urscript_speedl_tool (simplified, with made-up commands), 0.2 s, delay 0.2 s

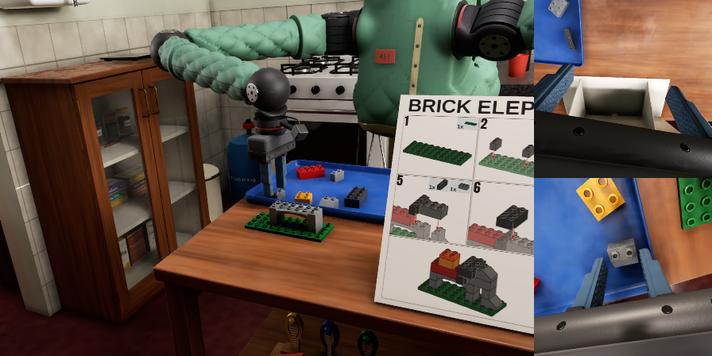R -8 364 952, 0 100 0, -57 0 -82, 39. L 484 81 760, 0 100 0, 80 0 -60, 110. Camera 400, -2 34 94, 100 7 0

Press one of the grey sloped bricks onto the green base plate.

right: speedl(in_tool([0.001, -0.001, 0.004, 0.01, -0.01, 0.00]), a=5)
right: rq_move(164)
left: speedl(in_tool([0.000, 0.000, 0.000, 0.00, 0.00, 0.00]), a=5)
left: rq_move(0)
